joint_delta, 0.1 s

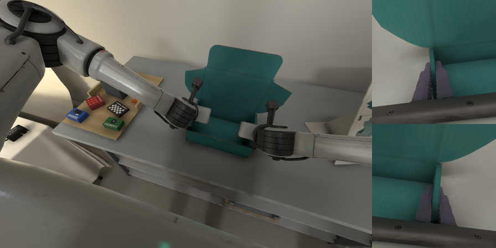R joints 86 34 -114 115 -151 70 103, 541 -127 22, 69 0 -72, -2 -100 -2, 9. L joints 99 26 -122 116 -146 70 110, 544 102 58, 72 0 -69, -1 -100 -1, 9. Torso joints 345. Base. Head 17 52. Camera 141 22 487, 59 18 -79, 29 -96 0

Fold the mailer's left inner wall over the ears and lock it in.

R485490489496459518521491 L505506505502508491496491 B500500500 E499500
